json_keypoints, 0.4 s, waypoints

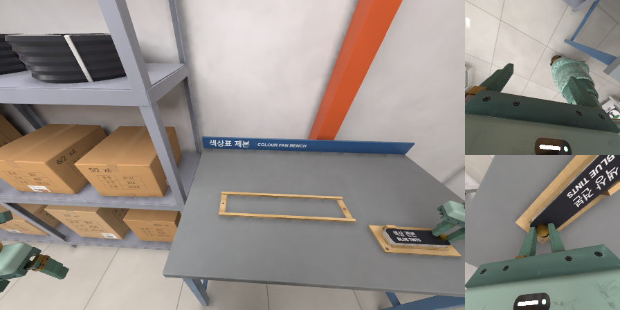R 227 -741 52, -1 0 -100, 72 70 -1, 24. L 327 418 127, 0 0 -100, 0 -100 0, 110. Base. Head -11 39. Camera 140 -17 574, 76 -15 -63, -20 -98 0
{"right": {"points": [228.1, -740.6, 172.3, 211.1, -756.2, 52.5, 242.7, -725.3, 52.2]}, "left": {"points": [327.4, 417.6, 247.0, 327.4, 352.7, 127.0, 327.3, 482.7, 127.0]}, "base": [0.0, 0.0, 0.000], "head": [-0.200, 0.681]}

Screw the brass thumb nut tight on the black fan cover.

{"right": {"points": [227.4, -741.3, 171.9, 205.6, -739.5, 52.1, 247.0, -741.9, 51.7]}, "left": {"points": [328.3, 417.9, 246.4, 328.3, 353.0, 126.4, 328.2, 483.0, 126.4]}}
